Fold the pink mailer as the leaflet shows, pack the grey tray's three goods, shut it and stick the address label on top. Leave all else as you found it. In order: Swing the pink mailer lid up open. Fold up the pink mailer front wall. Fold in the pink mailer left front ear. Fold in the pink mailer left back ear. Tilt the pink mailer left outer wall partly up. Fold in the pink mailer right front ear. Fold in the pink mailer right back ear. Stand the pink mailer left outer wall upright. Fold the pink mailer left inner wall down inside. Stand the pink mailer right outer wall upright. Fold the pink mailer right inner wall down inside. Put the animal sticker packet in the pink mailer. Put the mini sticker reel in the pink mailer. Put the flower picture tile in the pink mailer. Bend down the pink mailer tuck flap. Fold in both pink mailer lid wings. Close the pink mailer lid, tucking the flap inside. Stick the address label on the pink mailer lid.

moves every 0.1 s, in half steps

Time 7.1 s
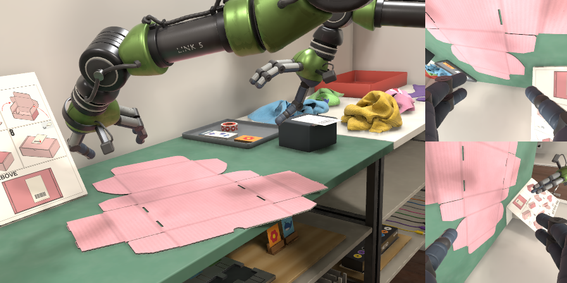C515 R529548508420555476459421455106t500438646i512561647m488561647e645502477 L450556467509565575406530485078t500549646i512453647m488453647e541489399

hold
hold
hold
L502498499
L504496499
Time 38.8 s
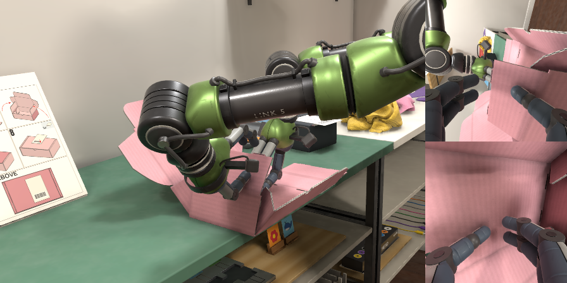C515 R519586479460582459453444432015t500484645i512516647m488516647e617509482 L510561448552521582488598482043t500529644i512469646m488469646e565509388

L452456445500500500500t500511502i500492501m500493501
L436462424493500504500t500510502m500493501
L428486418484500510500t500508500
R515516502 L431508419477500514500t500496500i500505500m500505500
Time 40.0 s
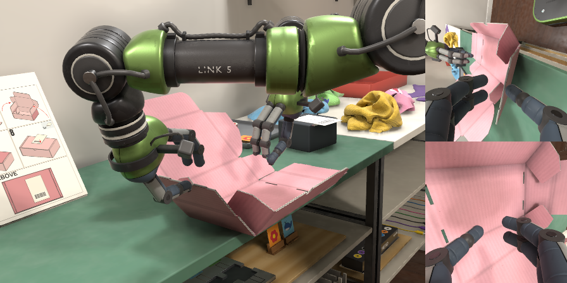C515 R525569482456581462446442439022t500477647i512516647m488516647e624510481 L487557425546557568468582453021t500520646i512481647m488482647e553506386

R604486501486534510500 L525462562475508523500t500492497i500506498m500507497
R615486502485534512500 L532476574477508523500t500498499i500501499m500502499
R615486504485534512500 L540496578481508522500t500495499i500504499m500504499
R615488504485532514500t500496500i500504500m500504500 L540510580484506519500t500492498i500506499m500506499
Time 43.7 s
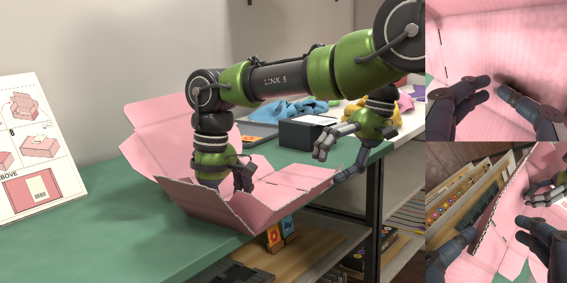C515 R555578486426561472443421478051t500465646i512533647m488533647e665507471 L506587465531583546443556440009t500510642i512484646m488484646e564508399

R425454499493480496500 Lt500513505
R425464476493480496500 Lt500515505
R428476457493480496500t500502499 Lt500516506
R440494439493480496500 Lt500517506
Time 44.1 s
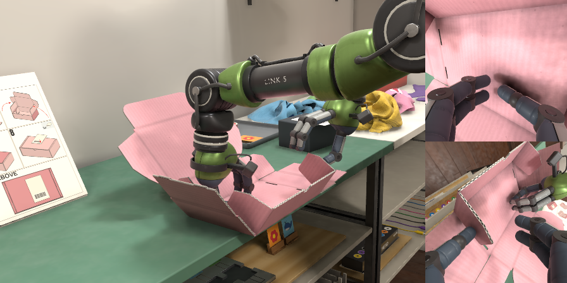C515 R543572484431562462443421475052t500464646i512533647m488533647e653510475 L507587465531583546443556439009t500511643i512484646m488484646e565508399

R452510428490480494500t500503499 Lt500519506
R473526422490480494500 L506512500t500520506
R490530430492482494500 Lt500521506
R503510481497490497500 Lt500522506
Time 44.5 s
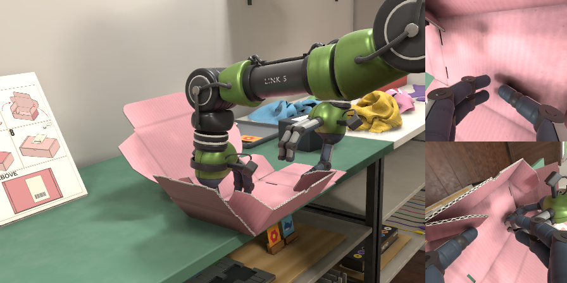C515 R537575472438562452444422473049t500467645i512533647m488533647e646511478 L507587465532583546443556440010t500511643i512484646m488484646e565508399

R507482535501500502500 Lt500524507
R517470570505502505500t500500501 Lt500525507
R527474578510498506500 Lt500526507
R536486565516486506500t500499501 Lt500527506
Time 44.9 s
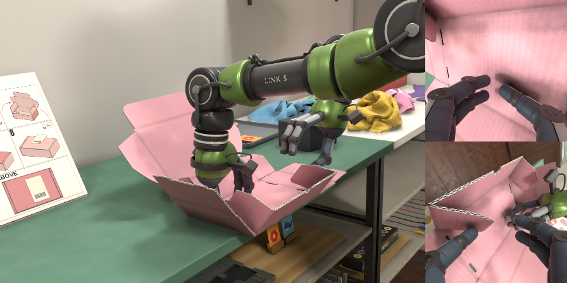C515 R540572479437562452445422470049t500467645i512533647m488533647e647511477 L507587465532583546443556440011t500513644i512484646m488484646e565508399

R543496553520476507500t500499500 Lt500527506
R535504553523468508500 Lt500528506
R519510563523466510500 Lt500529506
R497514582522466513500 Lt500530506
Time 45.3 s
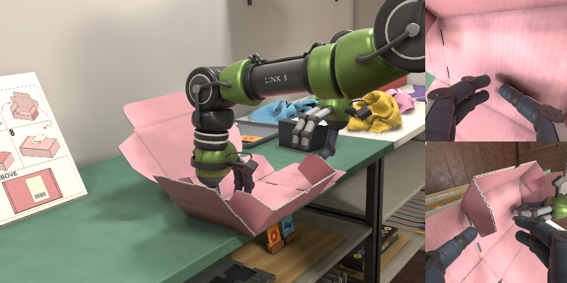C515 R546572488442564450455424454050t500466646i512533647m488533647e649511476 L507586466532583547443556440012t500513644i512484646m488484646e565508399

R480518594522464513500
R469520599522464513500 Lt500531505
R466518596524466512500 Lt500531505
R467516592524466512500 Lt500532505
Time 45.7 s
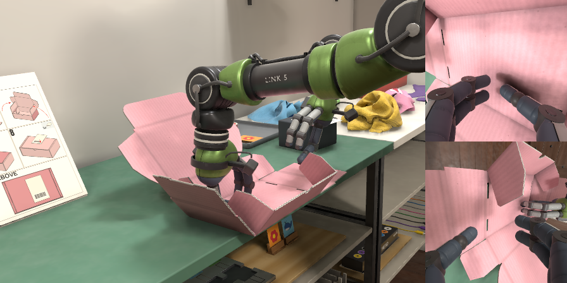C515 R542575503447566447472427438050t500466646i512533647m488533647e640511479 L507586466532583546443556440012t500514645i512484646m488484646e565508399

R465514586524468514500
R454522568525468516500 Lt500533505
R443532548525468516500 Lt500533505
R435548528523468517500 Lt500534504
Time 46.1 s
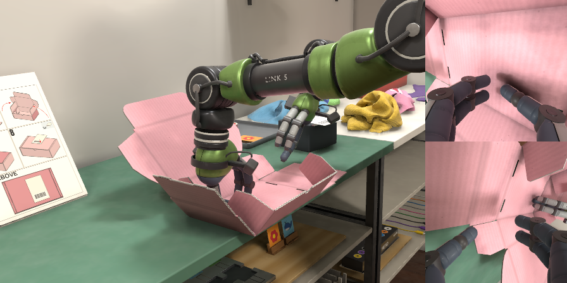C515 R536578515451569446490435425050t500466646i512533647m488533647e631511485 L507586466532583546443556440013t500514645i512484646m488484646e565508399

R435554511521468515500
R452532482513470509500 Lt500534504
R475496455504474501500 Lt500534504
R503460433499484496500t500498500 Lt500534505
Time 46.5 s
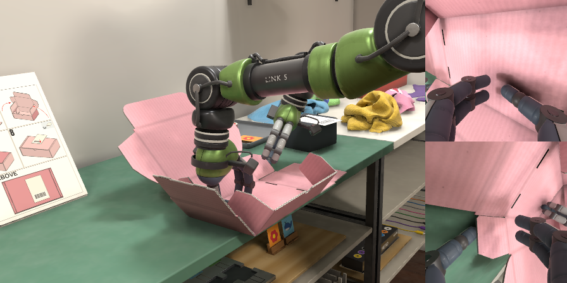C515 R528583514456571444508441420050t500466645i512533647m488533647e624510489 L507586466532583546443556439014t500515644i512484646m488484646e565508399

R519440424
R510438414 Lt500535505
R492448407
R461470407t500502500
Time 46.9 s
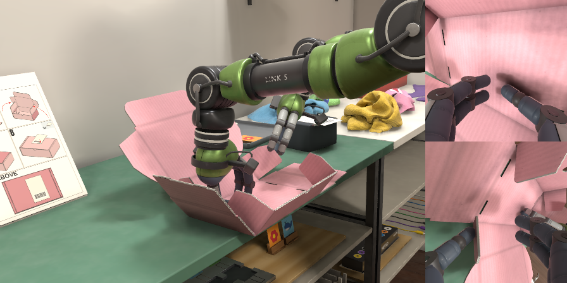C515 R529574501459571442509441420052t500464645i512533647m488533647e630511484 L507586466532583547443556440014t500515644i512484646m488484646e565508399

R436492416
R419520437t500503500
R419534462
R470512489497504497500
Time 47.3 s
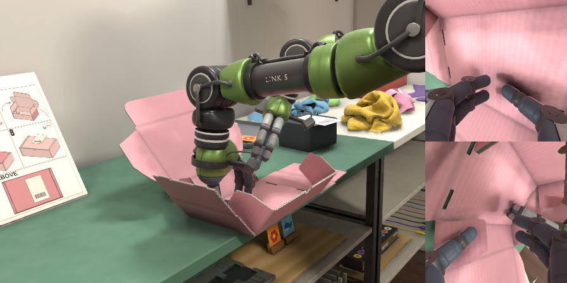C515 R518575490459571442509440420050t500466645i512533647m488533647e624510484 L507586466532583547443556440014t500515644i512484646m488484646e565508399

R528480513497508495500
R570468545491516490500
R579476572486524487500
R561494587477536485500t500499500
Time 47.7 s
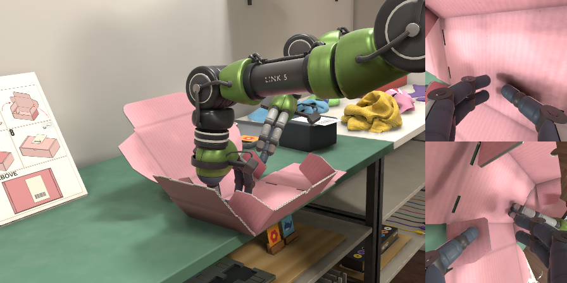C515 R525572495458570442501437422049t500467645i512533647m488533647e628511484 L507586466532583547443556440014t500516644i512484646m488484646e565508399

R539506585473544483500
R529504552473550483500
R530494513474550482500
R540484479476552481500
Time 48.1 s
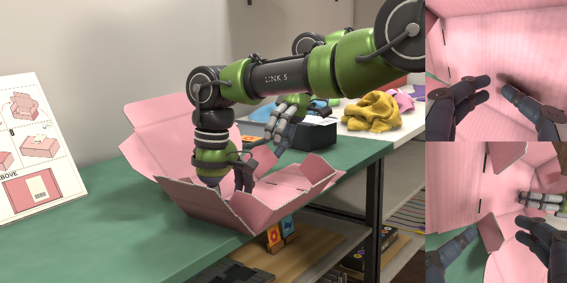C515 R531572505450566444476427436050t500466645i512533647m488533647e630511484 L507586466532583546443556439014t500515644i512484646m488484646e565508399

R548478462474552482500t500497500i500503500m500503500
R551476457468554482500
R549478458460556482500t500496500i500504500m500504500
R544482463454556481500t500489500i500511500m500511500
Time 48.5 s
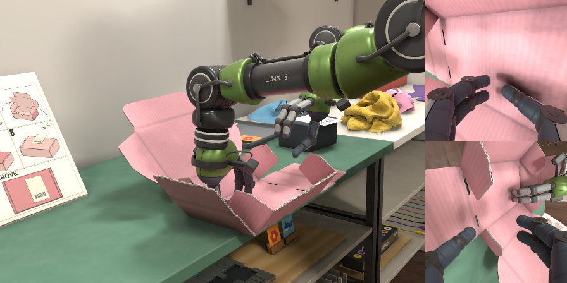C515 R539568499440563450453422459055t500463645i512536647m488536647e640511479 L507586466532583547443556440014t500516644i512484646m488484646e565508399

R539484467449556480500t500481500i500518500m500518500
R532486471443554480500t500481500i500519500m500519500
R524488473437552480500t500499500i500502500m500502500
R513492478432548477500t500497500i500503500m500503500
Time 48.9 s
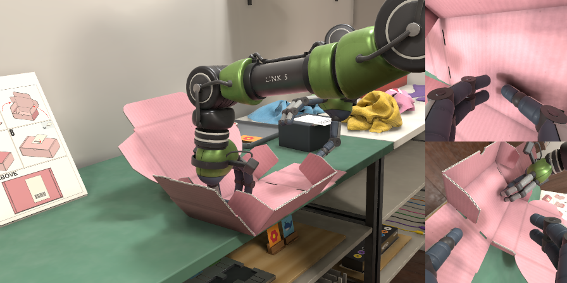C515 R545566494431555453438422501090t500446646i512553647m488553647e645511476 L507586466532583547443556440014t500516644i512484646m488484646e565508399

R502496483429544475500t500490500i500510500m500510500
R491500488427542476500t500481500i500519500m500519500
R485502490427538474500t500490501i500506500m500506500
R478504494426534470500t500495499i500505499m500505499
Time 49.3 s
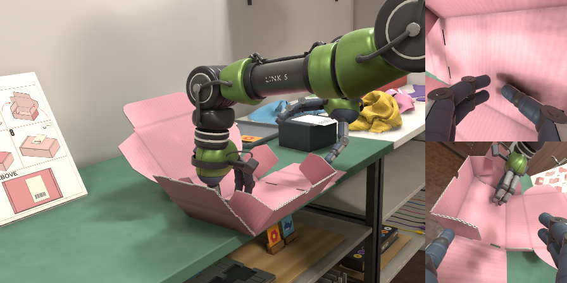C515 R545565492426545450434440545115t500433646i512565647m488565647e642511477 L507586466532583547443556440014t500516644i512484646m488484646e565508399

R468504498425528466500t500492499i500509499m500509499
R457506503424526464500t500483494i500520494m500520494
R450508505427522466500t500475487i500524488m500524488
R460506505448516475500t500473483i500527484m500527484
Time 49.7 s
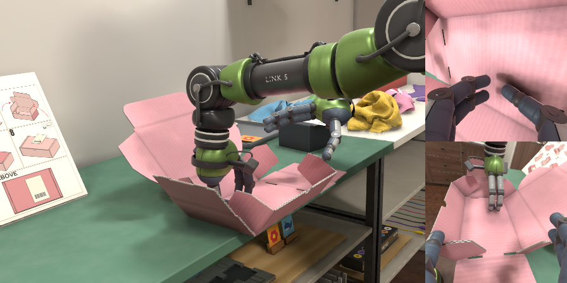C515 R539566492425537445435478573126t500417641i512581642m488581642e632511485 L507586466532583547443556440014t500516644i512484646m488484646e565508399

R474504503t500480486i500521486m500521486
R490502501
hold
hold
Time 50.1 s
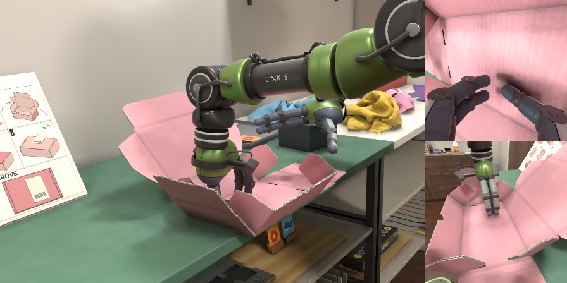C515 R536566492425534443437492577126t500398628i512600630m488600630e628510488 L507586466532583547443556440014t500516644i512484646m488484646e565508399

R498500499500500500500
R493508496500496500500
R482520488500486500500
R473532483500478500500
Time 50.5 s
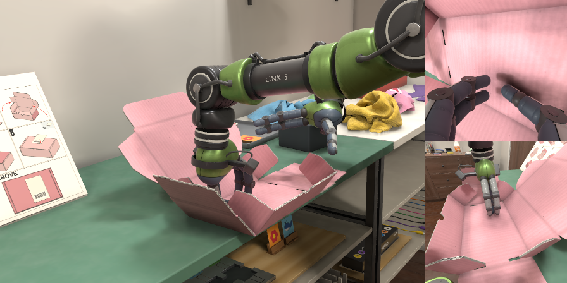C515 R536567491426534442436491576126t500398627i512600630m488600630e627510489 L507586466532583547443556440014t500516644i512484646m488484646e565508399

R468538480500474500500
R473530483498478501500
R485518490497486505500
R495506495494496508500t500506504i500494504m500494504
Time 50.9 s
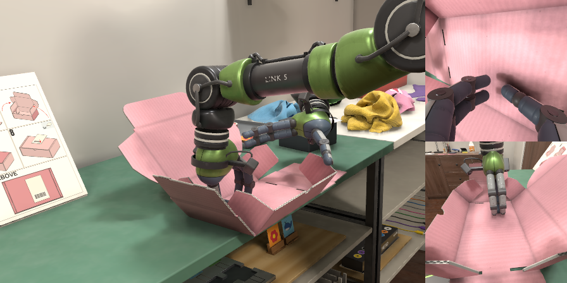C515 R532572489434533433427492568126t500398627i512600630m488600630e616507496 L507586466532583546443556439014t500515644i512484646m488484646e565508399

R502498501491502513500
R505496503487506514500t500513509i500487508m500487508
R505496505486508516500t500502502i500498501m500498501
R503498505486508516500t500506504i500496502m500496502
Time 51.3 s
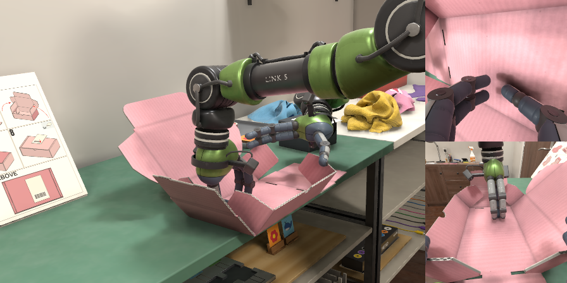C515 R532571489430523432429490570126t500407634i512591636m488591636e615506497 L507586466532583547443556440014t500516644i512484646m488484646e565508399

R503500503486508516500t500517509i500487507m500487507
R501500502487508514500t500525511i500481509m500481509
R498502501489508513500t500521509i500483508m500483508
R496504499490510511500t500521508i500481508m500480509
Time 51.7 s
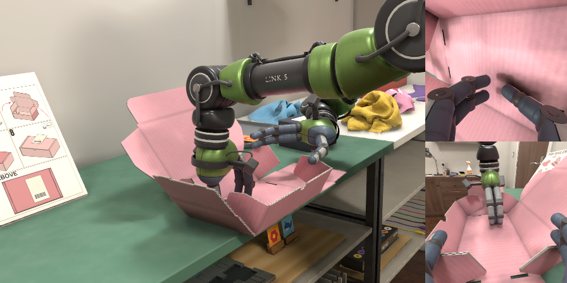C515 R533570490426512434433490573126t500428644i512576643m488577643e614506499 L507586466532583547443556440014t500516644i512484646m488484646e565508399

R496504499490510509500t500528505i500473506m500472507
R496504499491510506500t500525503m500474505 L499502496
R498506501495508503500t500518501i500484502m500481503 L495470497
R496506501498508501500t500513498i500488499m500486499 L492438494
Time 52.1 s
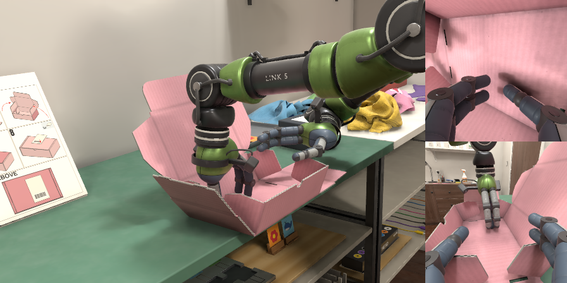C515 R532570490422505438438489577079t500455649i512550649m488551650e613505500 L507584466532583547443556440021t500522647i512484646m488484646e565508399

R498506499t500511497i500489498m500488498 L489414489
R501506496499502498500t500511496i500488497m500488497 L490406484500500500500t500513500
Rt500507497i500491498m500491498 L493406481502498499500t500481498
Rt500498499i500500499m500499499 L499418467503494497500t500472497
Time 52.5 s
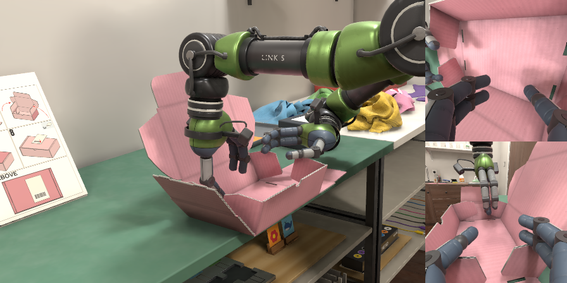C515 R531571490421505439439488578052t500468645i512537647m488537647e614506499 L505571464531583547443556439042t500544649i512484646m488484646e567509397

Rt500491500i500506500m500505500 L507430448509490494500t500474496
Rt500488501i500509500m500508500 L514444428514486490500
Rt500489500i500508500m500509500 L519458410516484490500
R503504495t500491500i500506500m500507500 L522470403518482489500t500504500i500493500m500493500
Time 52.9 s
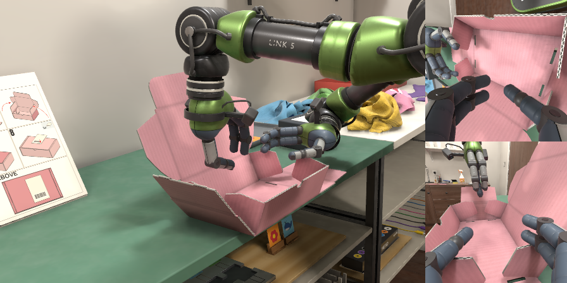C515 R532570490421505439439489578067t500459646i512544647m488542647e614506499 L506561455531579553450561439017t500518645i512484646m488484646e572510391

Rt500493500i500504500m500506500 L523478401522482488500
Rt500494500i500503500 L520482406524482487500t500507500i500492500m500492500
Rt500495500i500503500m500503500 L517484409525482487500t500513500i500487500m500487500
L507494411527482486500
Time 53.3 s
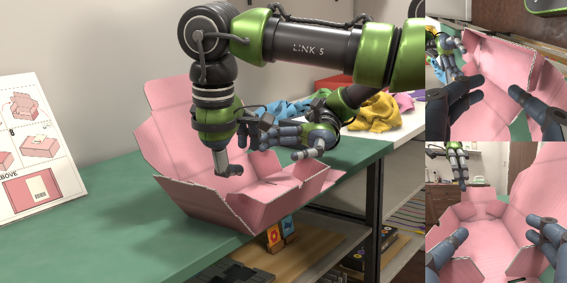C515 R531570490421505439439489578078t500453646i512548647m488548647e614506499 L509557439530569566460572443035t500527646i512474646m488474647e581511385

Rt500496500m500502500 L496512408531484485500
L482528416533486485500t500504500i500496500m500496500
Ri500501500 L466536428537488484500t500510500i500489500m500489500
L452532451538492486500t500507500i500492500m500492500
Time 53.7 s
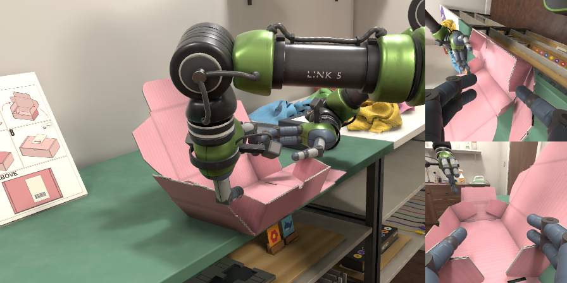C515 R532570490421505439439489578081t500451646i512549647m488549647e614506500 L507560426529553580472584454055t500537646i512465647m488465647e582511383

L437524475538494486500t500514500i500486500m500486500
L425520497536498486500t500516500i500484500m500484500
L410520514535500484500
L420516517528502488500
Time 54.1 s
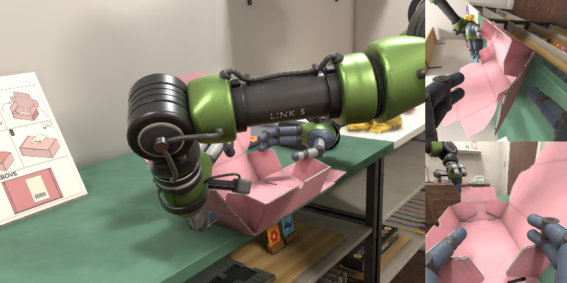C515 R531570490421505439439489579081t500451646i512550647m488550647e614506499 L496563424531532589480594473089t500554646i512448647m488448647e566510382

L447508512
hold
L497500503i500499500m500499500
hold
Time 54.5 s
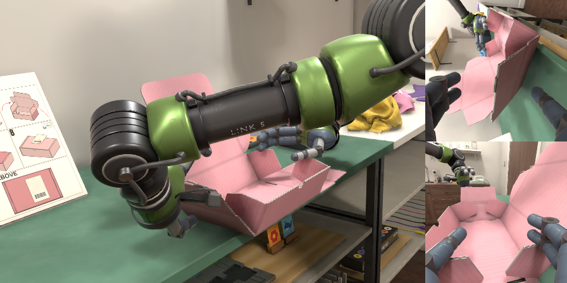C515 R531570490421505439439489578082t500451646i512550647m488550647e614506499 L489564425533525591483597480094t500556646i512445647m488445647e556507382

hold
hold
hold
L513498532501500498500
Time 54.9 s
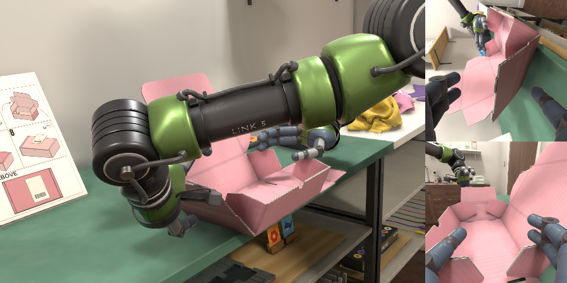C515 R531570490421505439439489578082t500451646i512550647m488550647e614506499 L489564426533525591483596480094t500556646i512445647m488445647e556507382

L522496560503500497500t500503500i500497500m500497500
L530494573507498494500
L527494563512496491500
L523498541521492484500
